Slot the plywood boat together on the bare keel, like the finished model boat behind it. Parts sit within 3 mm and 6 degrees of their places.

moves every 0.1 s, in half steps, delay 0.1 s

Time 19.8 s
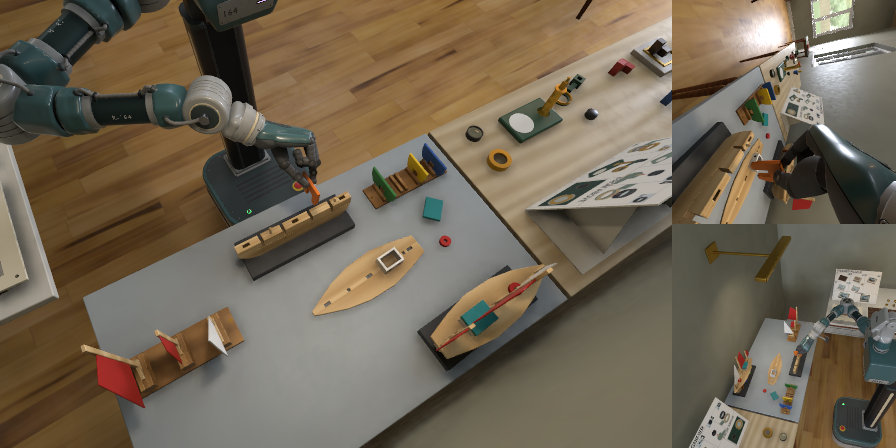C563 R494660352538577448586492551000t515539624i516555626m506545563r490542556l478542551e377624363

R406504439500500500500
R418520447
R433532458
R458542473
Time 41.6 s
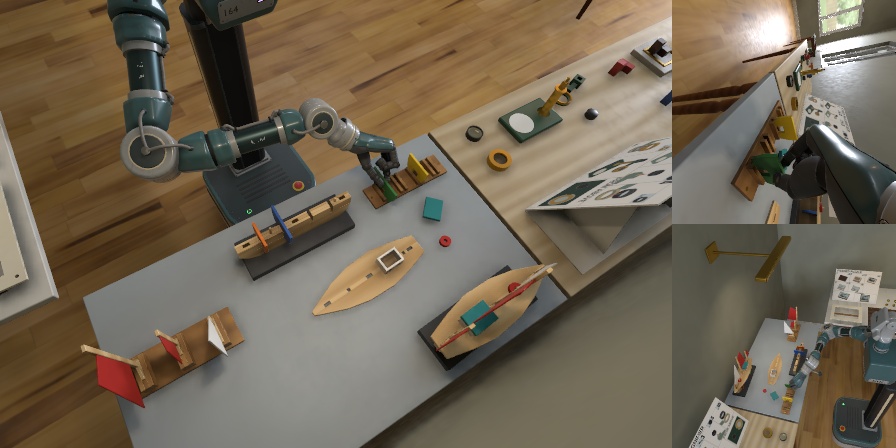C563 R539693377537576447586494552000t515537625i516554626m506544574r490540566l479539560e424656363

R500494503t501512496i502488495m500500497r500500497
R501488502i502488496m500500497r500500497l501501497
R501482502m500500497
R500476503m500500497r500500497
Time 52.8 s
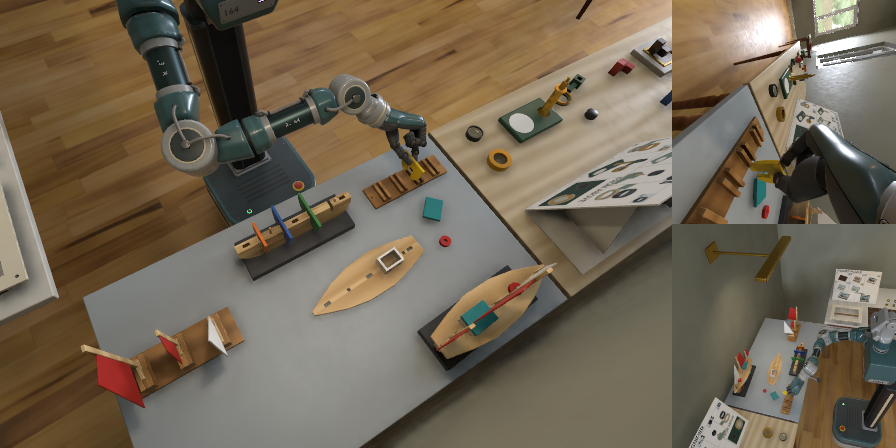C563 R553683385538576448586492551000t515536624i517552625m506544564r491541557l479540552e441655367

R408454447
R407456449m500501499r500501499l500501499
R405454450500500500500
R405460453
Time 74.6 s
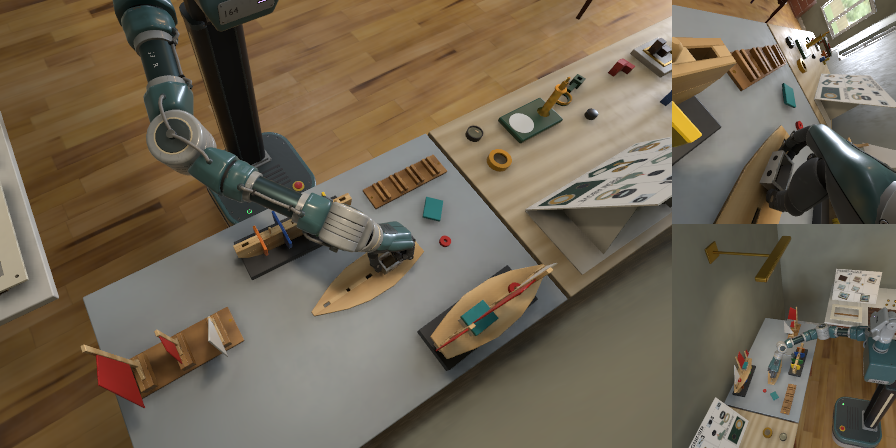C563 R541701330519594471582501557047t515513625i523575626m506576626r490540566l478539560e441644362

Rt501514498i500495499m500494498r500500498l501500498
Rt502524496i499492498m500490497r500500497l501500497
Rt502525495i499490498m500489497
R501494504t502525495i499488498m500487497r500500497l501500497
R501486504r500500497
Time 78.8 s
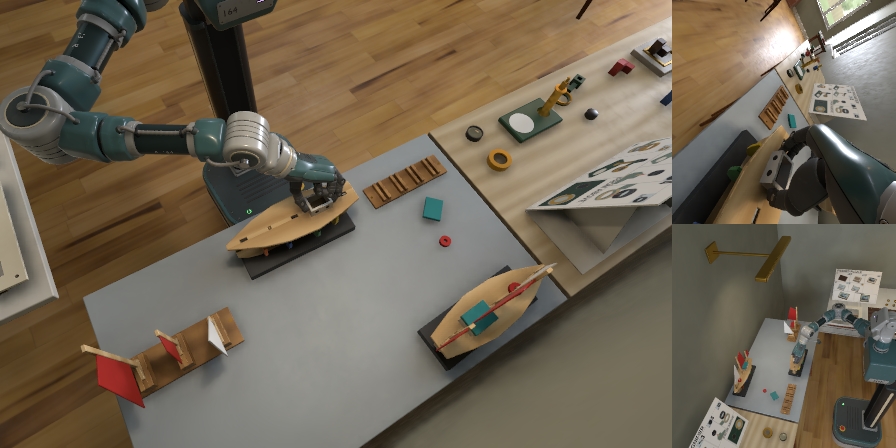C563 R501676352517593468587501550044t515515624i524575625m507575625r490542556l478541551e392630357

hold
hold
R500502503
R497504503500500497500
R497506503
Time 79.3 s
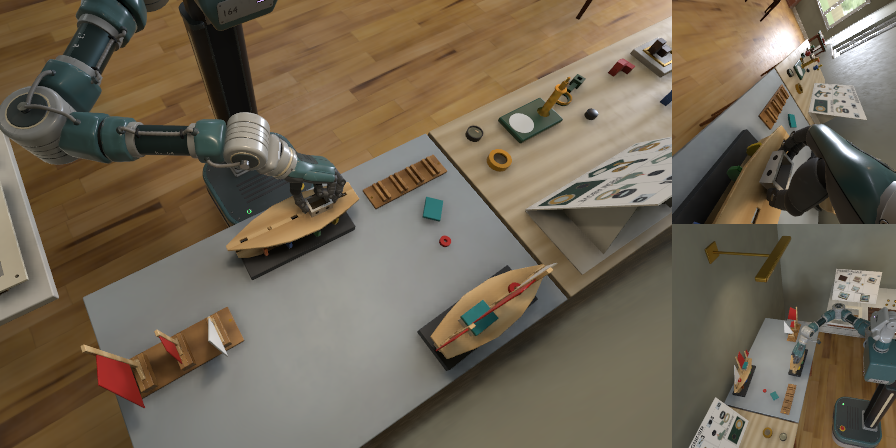C563 R501677352517593468587501550044t515515624i524575625m507575625r490542556l478541551e392630357

R500506503
R501508502
R501508502
R500508503
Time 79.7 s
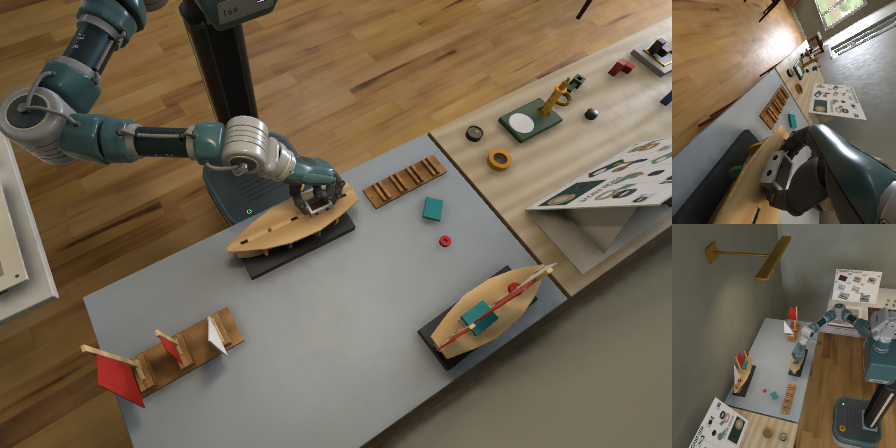C563 R501679352519593469587499550044t515515624i524575625m507575625r490542556l478541551e392631358

R501508504
R500508503
R500506503
R500506503
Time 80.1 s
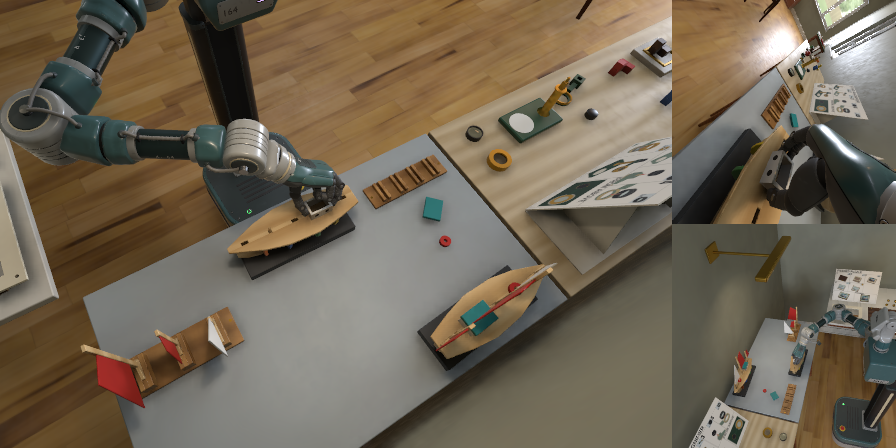C563 R501680352519593468587499550044t515515624i524575625m507575625r490542556l478541551e392631358

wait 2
Rt501512498i500494499m500493498
Rt501500500i500499500m500499500
Rt500499500i500501500m500501500
Rt500499500i500502500m500502500
Rt500499500i500503500m500502500
Rt500498500i500504500m500503500
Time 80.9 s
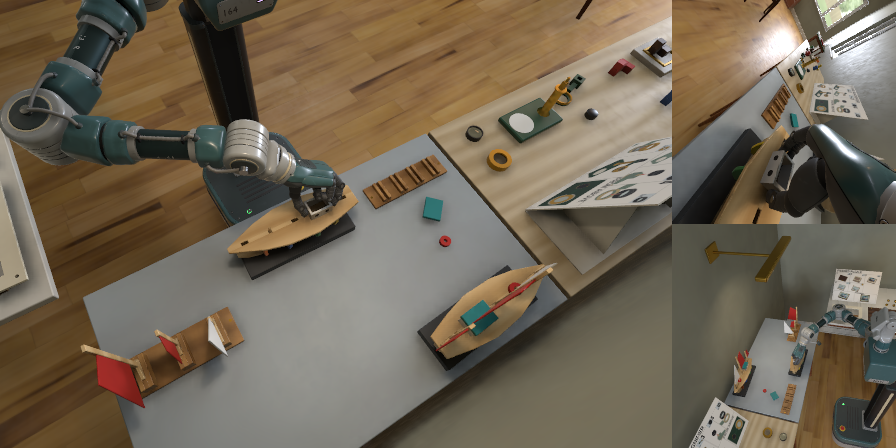C563 R501680352519593468587499550049t515513624i523576625m507577625r490542556l478541551e391632358

Rt500493500i500511500m500509500r500499504l500500502
Rt500490500i500517500m500512500l500499503
Rt500493500i500518499r500497505l501497504
Ri501514499r500499505l501499505
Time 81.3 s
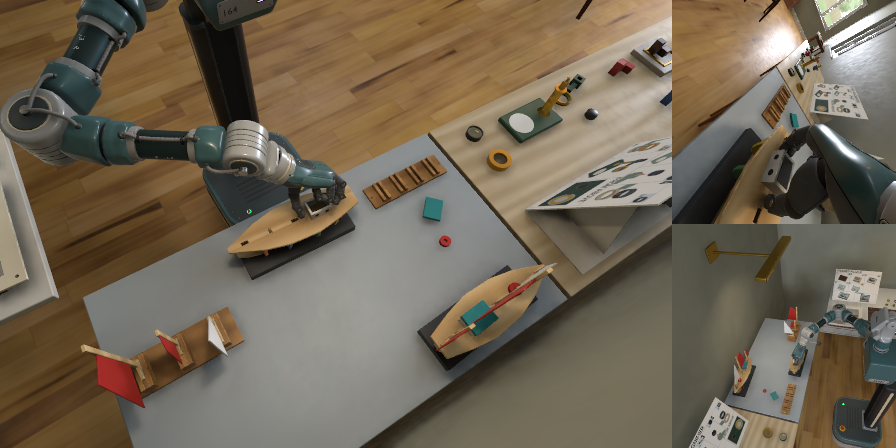C563 R501680352519593468587499549067t515504624i523585626m507588626r490540560l478540554e391632358

Ri501514499r500500504
Ri501514499r500501503
R505494506r500500502l500500502
R505482506i502515498r500500502
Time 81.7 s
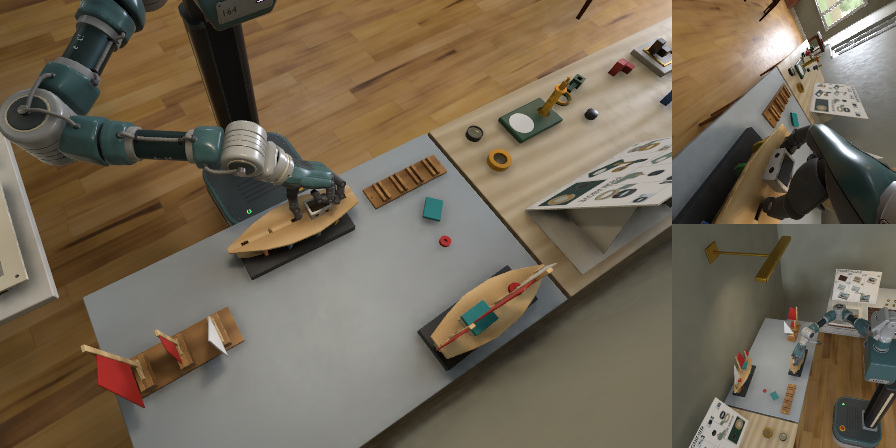C563 R500680351518593468587500549069t515504624i523587626m507589625r490540564l479539558e391631358

R507468508
R504462505i501500500
R503468503i499491501
R500484503i499490501
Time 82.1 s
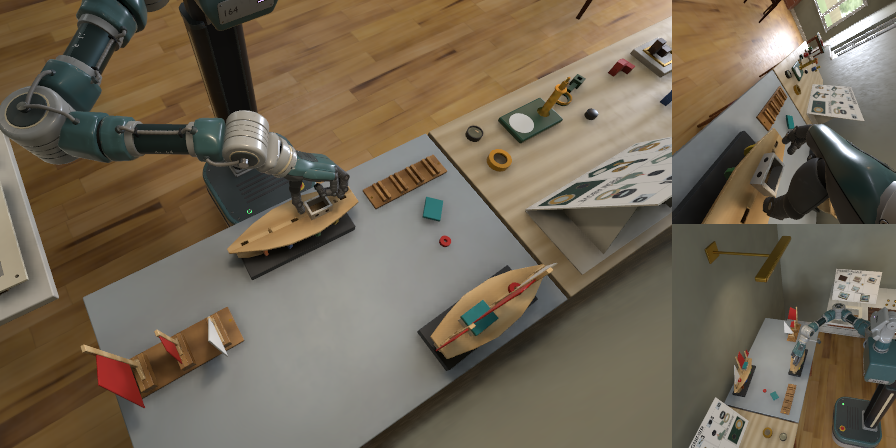C563 R502674352519593468587499550075t515504624i525598624m507589625r490540566l478539559e392630358

R500494503
hold
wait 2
Rt500499500i499502501m499495499
Rt500494501i497507501m498478491
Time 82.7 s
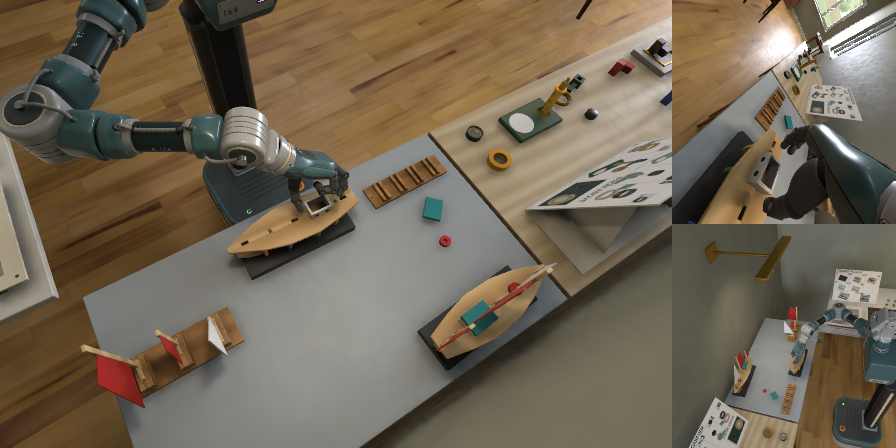C563 R501673352518593468587500550071t515504624i524590625m507589625r490540566l478539559e392629358

Rt500488500i494512500m498462473
Rt500486499i493512498m500461459
Rt500490498i494508498m503476460
hold
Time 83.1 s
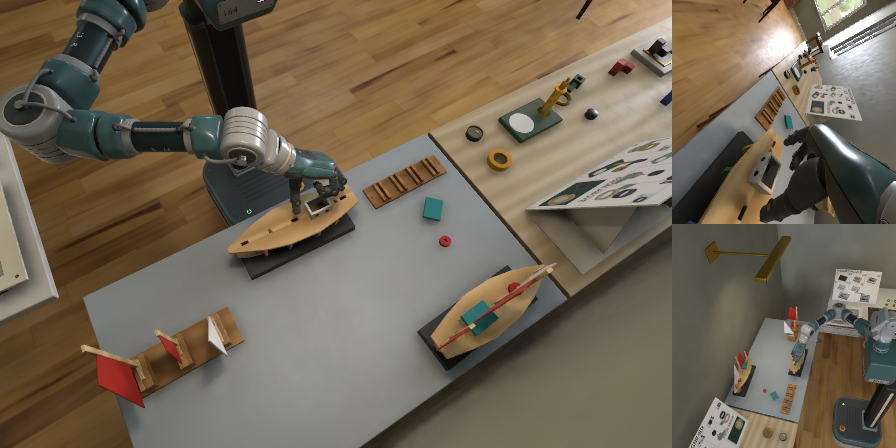C563 R501673352518593468587500549069t515493624i518603625m504552601r490540566l478539559e392629358

Rm500497492
Rm500500496
R504498502t500503501i500498501
R520486501496502498500t500508502i500492502
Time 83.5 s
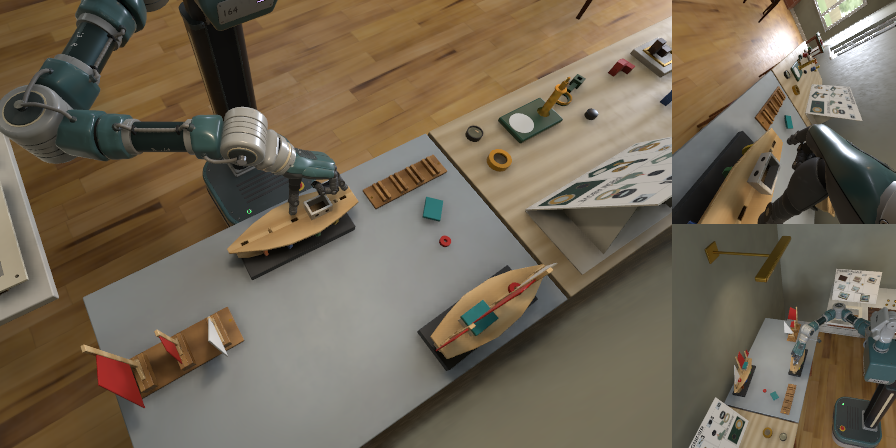C563 R501673352518593468587500549071t515488623i515605624m506543576r490540566l478539559e392629357

R537476500493506498500t500511501i500489501
R555474499492510497500t500511501i500488501
R564482497492510497500t500510500i500493499e558490487
R570490497492508497500t500510499i500492499
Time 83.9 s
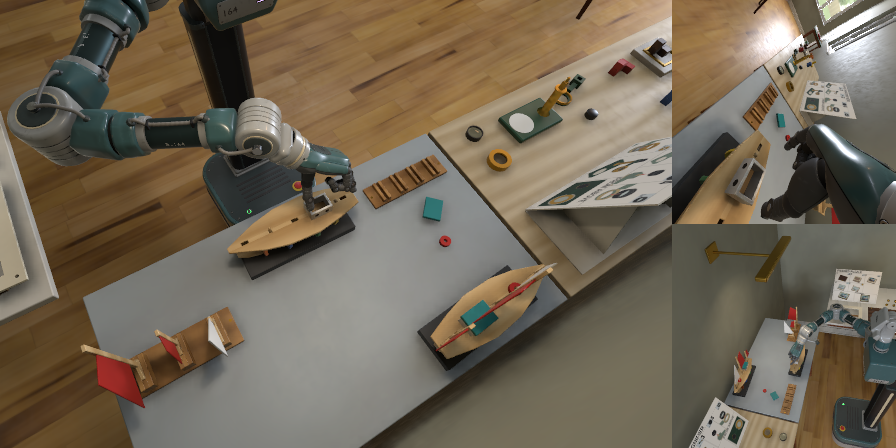C563 R510669351518591464589500545053t515500625i515592626m506544574r490540566l478539559e398628356

R570500497492508497500t500510500i500490500
R568510499492508497500t500511500i500488500
R568516499492508497500t500512500i500488500
R568522499492508497500t500501500i500499500
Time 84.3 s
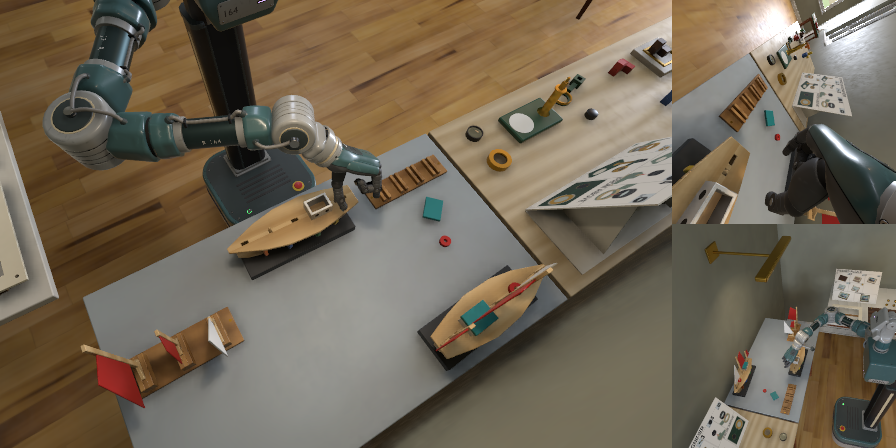C563 R524670350518589458591501540035t515512625i515580626m506544574r490540566l478539559e411628354

R565524498492508497500t501508499i501492499m500500498r500500499l500500499
R564528497492508497500t500501500i500497500m500499500r500500501l500500501
R562530498493508495500t500503500m500500501
R564532500492506497500t500503500i500497500m500500501r500500501l501500501
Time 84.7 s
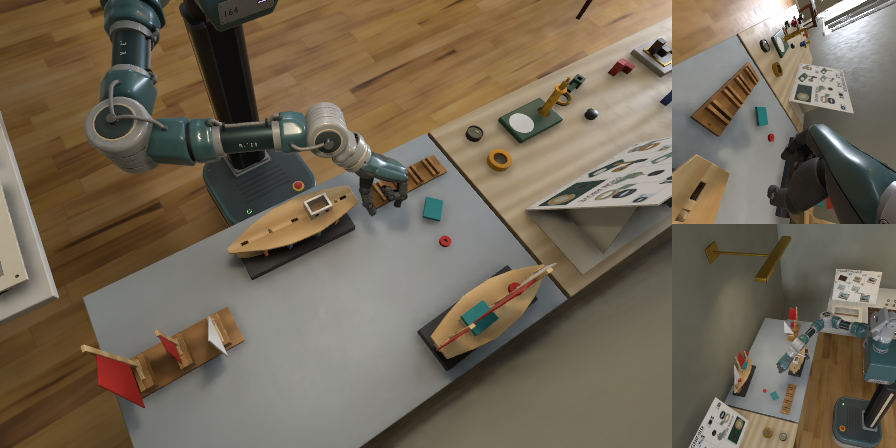C563 R539676348517586452594500535025t515518624i515573625m506543574r490540566l478539560e427632355

R562532498492506497500t501512498i501488498m500500498r500500498l501500498
R562532498492506497500t500502500i500498500m500500499r500500499l501500500
R562534498493508498500i500504500m500500501
R562532498493508498500i499508501m500500501r500500501l500500501
